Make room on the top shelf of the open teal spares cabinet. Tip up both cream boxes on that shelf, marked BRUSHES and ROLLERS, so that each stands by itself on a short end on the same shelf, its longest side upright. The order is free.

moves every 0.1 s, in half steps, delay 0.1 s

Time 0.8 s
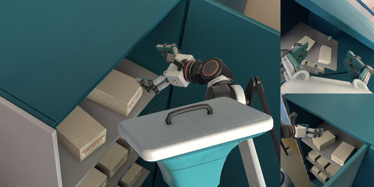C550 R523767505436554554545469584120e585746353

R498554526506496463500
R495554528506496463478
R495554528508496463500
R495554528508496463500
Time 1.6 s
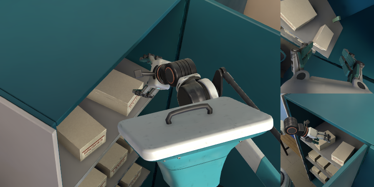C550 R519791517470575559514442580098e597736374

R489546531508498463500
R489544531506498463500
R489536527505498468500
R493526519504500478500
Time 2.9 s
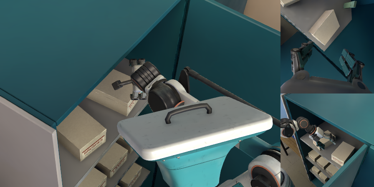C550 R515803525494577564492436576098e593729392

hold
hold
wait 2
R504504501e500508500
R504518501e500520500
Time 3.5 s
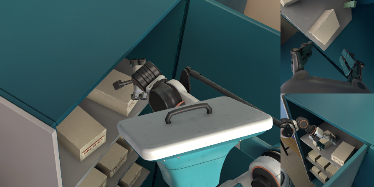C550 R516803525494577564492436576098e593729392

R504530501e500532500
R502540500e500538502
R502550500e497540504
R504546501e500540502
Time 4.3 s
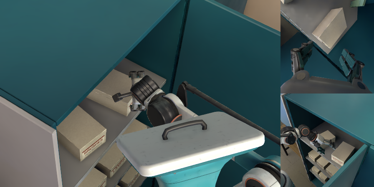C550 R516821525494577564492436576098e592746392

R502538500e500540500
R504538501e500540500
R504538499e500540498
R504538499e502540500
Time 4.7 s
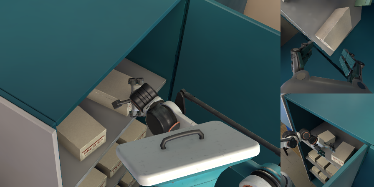C550 R516830525494577564492436576098e593755392

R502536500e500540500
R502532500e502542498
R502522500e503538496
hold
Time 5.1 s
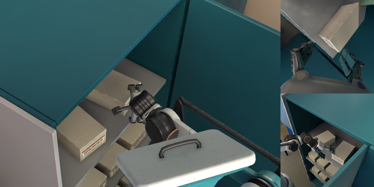C550 R516838525494577564492436576098e593764392

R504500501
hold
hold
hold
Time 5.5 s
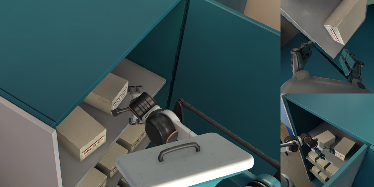C550 R516838525493577564492436576098e593764392

hold
R499500508498492500518
R495500517498484498500
R489502527498476498500
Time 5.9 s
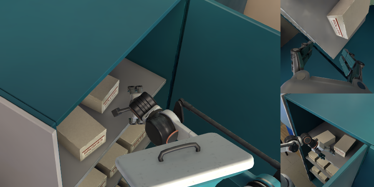C550 R515838526491577563489436576098e591764393

R487502532497468495500
R484502536497466495500
R484502538497466495500
R484502536497466495500
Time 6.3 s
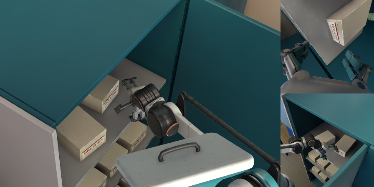C550 R511839533480579558469439573116e585762398

R486502536498464498500
R486502536498464498500
R486502536498464498500
R486502534496464497500
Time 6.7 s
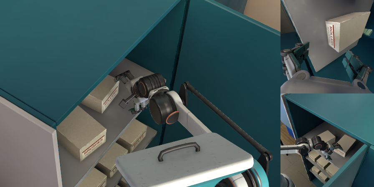C550 R507840541467581549448441562116e578760407

R486500534496466497500
R486500534498466498500
R486502534498464498500
R487502532498464498500
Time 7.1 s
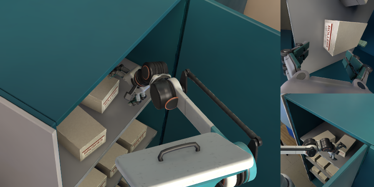C550 R503841549457583537432444547116e573759419

R487502532498466500500
R487502532498466500500
R487502532498464500500
R487504532498464500500
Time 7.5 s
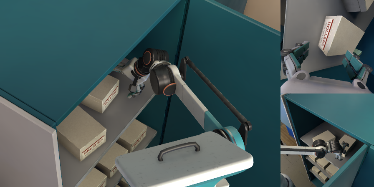C550 R499842556450584523421445528116e568761433

R487504530498466500500
R481504527498466500500
R477506527498466500500
R473508526498466500500
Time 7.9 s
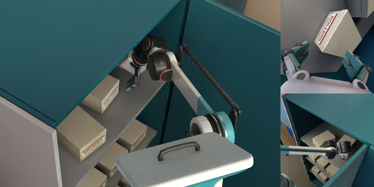C550 R495843563446584508416446506116e564765447

R468510521498464502500
R461514516498464502500
R459518514498466502500
R462518510496472501500
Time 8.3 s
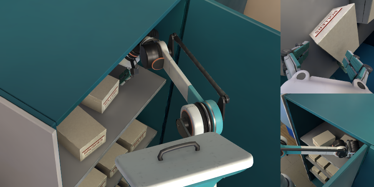C550 R487846567446584492418446484116e558771462

R468516507498476502500
R479512503498482502500
R490508500498490502500
R496506501500494502500
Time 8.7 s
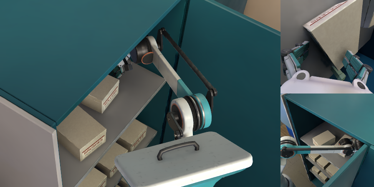C550 R480850569448583481422445472116e554776469

hold
R502500500500498500500
hold
hold
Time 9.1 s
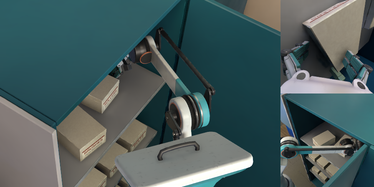C550 R479851569448583480423444470116e554777470

R513502492500504500500
R525504482500510500500
R545504471500514498500
R559502463500516498500
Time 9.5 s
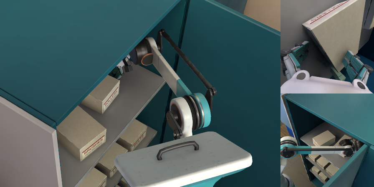C550 R482851567446582482422443474117e557773465

R566502458500518498500
R568502457501520496500
R566502456501520496500
R566502456500520498500
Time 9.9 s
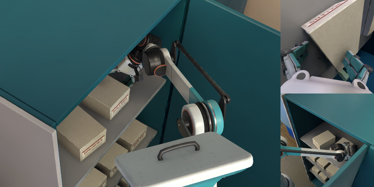C550 R495851558444582490419443486117e564766451

R568502457500520498500
R570502457501520496500
R568502455501520496500
R566502456500520498500
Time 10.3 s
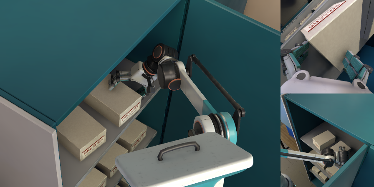C550 R508851549443582499418443499117e570761436

R564502458500518498500
R559502461501516496500
R546502469499512496500
R532504479498508498500
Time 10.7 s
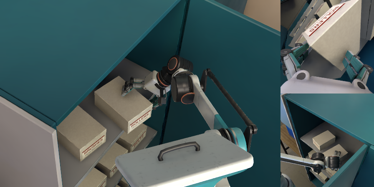C550 R520851541444582507418443510117e573760424

R518504491500504498500
R511502496
R507502497
hold
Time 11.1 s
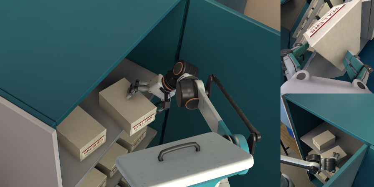C550 R523851539444582509419443513117e573760422

R509502495
R515504492
R520506487
R523506486
R522504487
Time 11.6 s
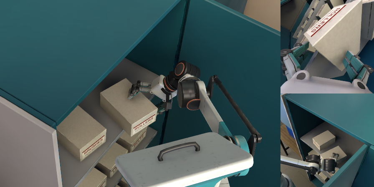C550 R525851538443582509419443513117e574759420

R516504490
hold
R507506497
hold
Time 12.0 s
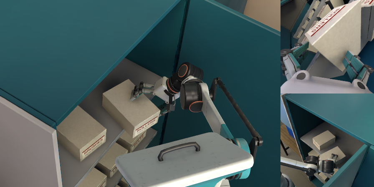C550 R527851537443582509419442512118e574759419

hold
R508504501499498504500
R509502506502496512500
R507504509503496521503
R500506510503494531500
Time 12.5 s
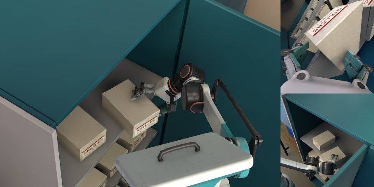C550 R527852537437577509423436510116e574760422

R497506506504494535500
R498506498504494537500
R498504488504494537500
R501504482502496537500
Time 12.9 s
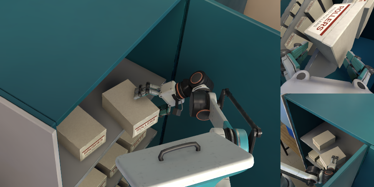C550 R526854538418557508443418505120e575761431

R504502476500496536500
R505498472500494536500
R505496470502494537500
R507496471502494537500
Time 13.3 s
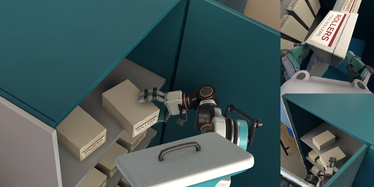C550 R526854533405532506468405502120e577763441

R507494471500494536500
R507494471500494535500
R506496477502494527500
R504496487501496516500
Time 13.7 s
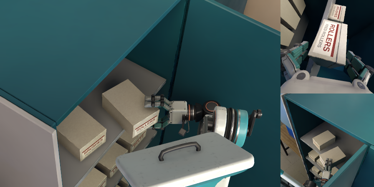C550 R527853526400505503495400500120e580767454

R503498492499496508500
hold
R502498500500500500500
R502498498500500500460
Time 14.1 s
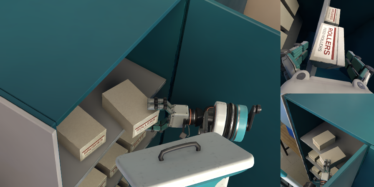C550 R527853525400500501500400500120e580768456

R502498498500500500460
R502498500500500500460
R502498498500500500460
R502498498500500500476
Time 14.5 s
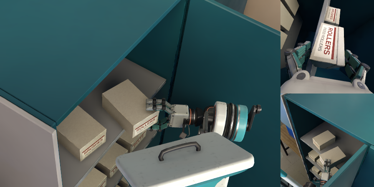C550 R527853525400500501500400500086e580768456

hold
hold
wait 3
R498496498
hold
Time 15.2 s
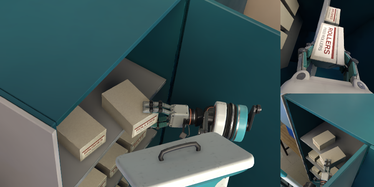C550 R528853525400500501500400500079e580767456

hold
hold
R504486501494504501500
R504472503488508500500
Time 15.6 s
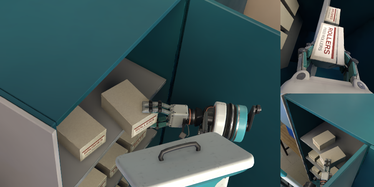C550 R527852526400501502499400503079e580767454

R503456505480512501500
R501446508474514500500
R496446513469516501500
R493450517469518501500
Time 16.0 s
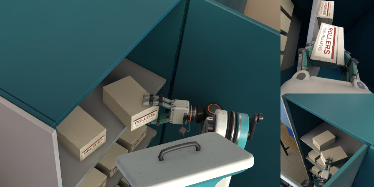C550 R527843527401504510498402519079e577762439

R492454521471518501500
R492458521471518501500
R494462523471518501500
R494464523469518501500
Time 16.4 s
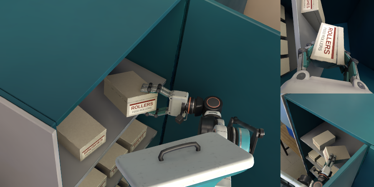C550 R525834532403509522501409542079e575760425

R492466525469518501500
R492468525472518499500
R492470525472518499500
R494470523472518499500
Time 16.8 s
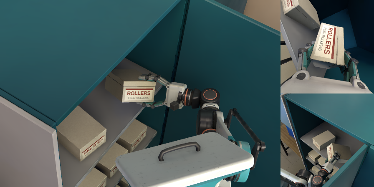C550 R522828538407518532506422562079e574759414

R494472523471518501500
R494474525471518501500
R492476525472518499500
R492478523470516499500
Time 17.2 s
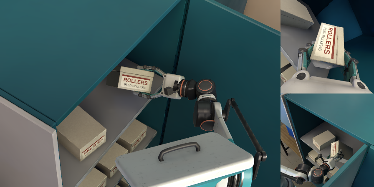C550 R520822544412528540515438577079e574760408

R494482523472518499500
R494484523472518499500
R492486521472518499500
R492490523472518499500
